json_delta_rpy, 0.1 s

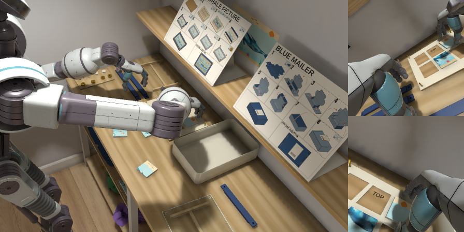R 801 -55 56, 8 8 -99, 100 -3 8, 77, tips 21 9 153, 34 106 155, 9 106 155. L 615 209 136, 0 0 -100, -100 -2 0, 82, tips 22 -6 153, 33 -109 155, 9 -109 154. Base. Camera -12 -1177 1342, 39 62 -68, 87 -50 5

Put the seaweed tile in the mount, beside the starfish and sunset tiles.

{"right": {"position": {"x": 0.0, "y": 0.2, "z": 8.5}}}
